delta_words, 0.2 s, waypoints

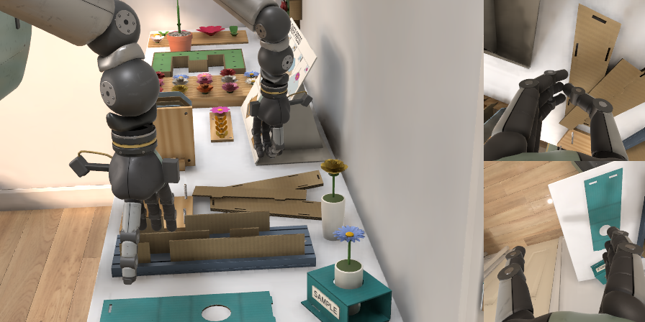R -155 545 1004, 0 100 0, 15 0 99, 126, tips 0 -75 145, 23 74 147, 0 74 147, -23 74 147. L 45 696 1712, -6 99 14, 34 15 -93, 0, tips 0 6 142, 23 -4 146, 0 -8 147, -23 -4 146. Camera 771, -1 39 92, 100 3 0

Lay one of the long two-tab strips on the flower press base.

R near 1 tipaway 0 L left 4 near 6 tipaway 0t500497496i500499498m500501498r500499498
